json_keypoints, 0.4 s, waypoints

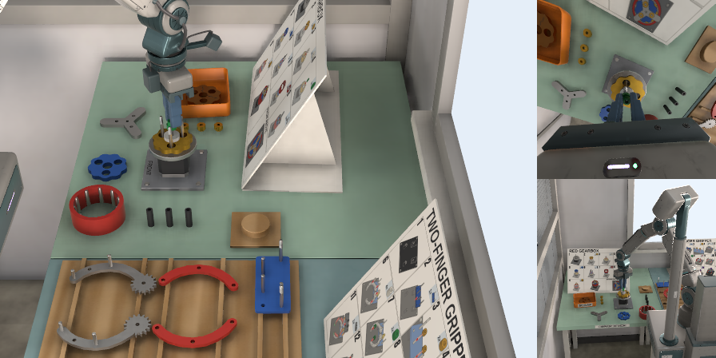R 436 331 122, 1 0 -100, 47 -88 0, 12. Base. Camera 631 -1023 1104, -1 77 -64, 100 1 0
{"arm": {"points": [435.1, 330.3, 241.7, 428.3, 345.0, 121.7, 443.5, 316.6, 121.7]}, "base": [0.0, 0.0, 0.000]}

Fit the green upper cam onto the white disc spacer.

{"arm": {"points": [435.2, 330.8, 241.2, 429.6, 343.6, 121.2, 442.9, 318.8, 121.2]}, "base": [0.0, 0.1, 0.000]}
